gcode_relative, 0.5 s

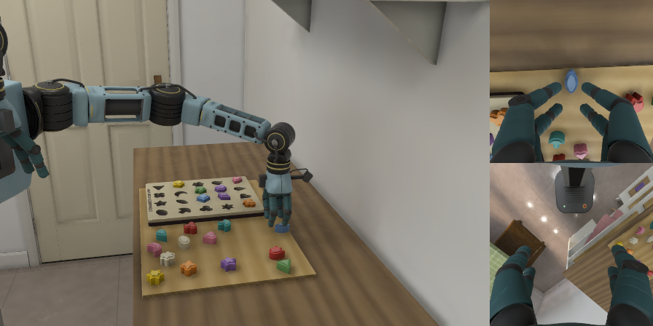R 282 -37 1220, 0 0 -100, 0 100 0, 112, tips 19 -66 131, 19 66 131, -19 66 131, -19 -66 131. L 506 545 951, 0 0 -100, 63 -78 0, 27, tips 19 22 131, 19 -22 131, -19 -21 131, -19 21 131. Base. Camera 943 -433 1513, -45 82 -36, 88 48 2

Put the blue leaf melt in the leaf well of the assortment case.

T2 G91 G1 X0.0 Y-0.8 Z-17.0 A0.0 B0.0 C0.0 S27.9
